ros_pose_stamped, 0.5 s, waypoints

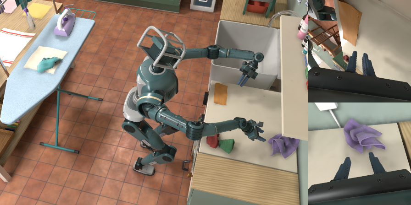R 713 -167 927, 77 17 -62, 23 -97 1, 50. L 555 205 937, -38 -63 -68, 87 2 -50, 16. Base. Camera 309 -1239 2458, -14 60 -79, 97 24 0
right_pose: {position: {x: 0.7125, y: -0.1666, z: 0.9273}, orientation: {x: -0.893, y: -0.104, z: -0.435, w: 0.046}}
right_gripper: {position: 0.0496}
left_pose: {position: {x: 0.5548, y: 0.2054, z: 0.9371}, orientation: {x: 0.577, y: 0.710, z: -0.398, w: 0.056}}
left_gripper: {position: 0.0158}
base: {forward: 0.0000, left: 0.0000, turn_left: 0.000}

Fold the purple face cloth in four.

right_pose: {position: {x: 0.7243, y: -0.1633, z: 0.9084}, orientation: {x: -0.893, y: -0.104, z: -0.434, w: 0.046}}
right_gripper: {position: 0.0378}
left_pose: {position: {x: 0.5548, y: 0.2054, z: 0.9372}, orientation: {x: 0.578, y: 0.710, z: -0.398, w: 0.056}}
base: {forward: -0.0001, left: 0.0001, turn_left: 0.000}
